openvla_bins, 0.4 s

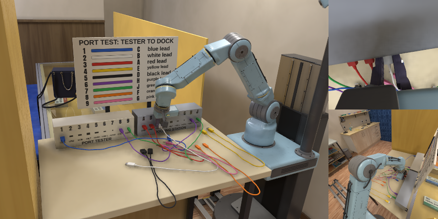R -27 67 1270, -17 78 61, 91 -11 39, 16. Base. Camera 599, 5 -93 -38

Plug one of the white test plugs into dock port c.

124 124 136 128 128 128 1 128 128 128
